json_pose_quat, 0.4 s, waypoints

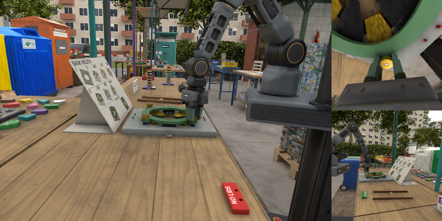R 371 205 64, 1 0 -100, -55 -83 0, 27. Base. Camera 223 1007 302, 30 -92 -26, -95 -32 3
{"arm": {"position": [0.371, 0.205, 0.064], "rotation": [0.001, -0.957, 0.289, -0.003], "gripper": 0.027}, "base": [0.000, 0.000, 0.000]}

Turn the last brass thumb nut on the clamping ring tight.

{"arm": {"rotation": [0.001, -0.954, 0.301, -0.003], "gripper": 0.042}}
